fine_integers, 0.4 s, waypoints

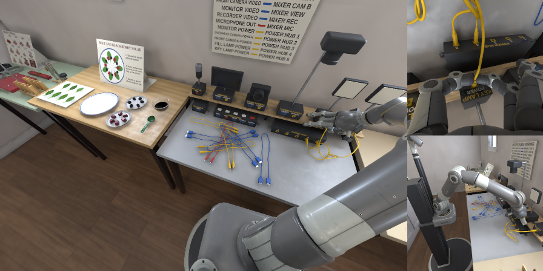R 685 -311 119, 43 26 -86, 8 94 33, 0, tips 0 -13 155, 30 97 176, 0 9 158, -30 95 176. Base. Head 16 52. Camera 7 178 701, 60 17 -78, 28 -96 0
68523,-31052,11896,2052,26682,4265,0,0,-1262,15490,3035,9667,17592,0,940,15782,-3034,9475,17607,0,0,0,2807,9059

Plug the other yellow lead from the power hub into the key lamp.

68491,-30971,11854,1893,26749,4289,0,0,575,14429,3034,9618,17615,0,-2155,13592,-3034,9475,17603,75,0,18,2823,9059
